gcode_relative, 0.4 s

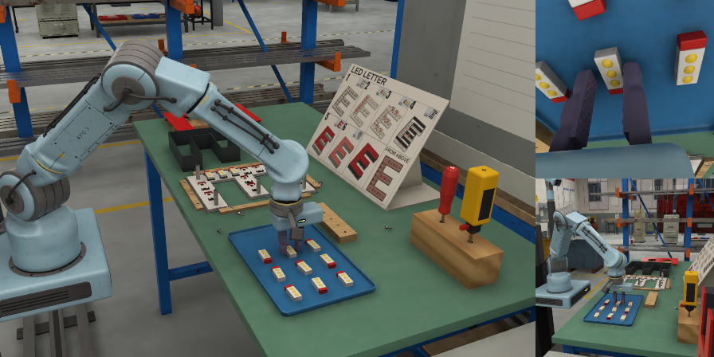R 529 -288 20, 0 -1 -100, -100 -1 0, 25. Base. Camera 124 -1144 622, 35 83 -42, 92 -39 1

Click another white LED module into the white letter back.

G91 G1 X1.3 Y0.1 Z-0.1
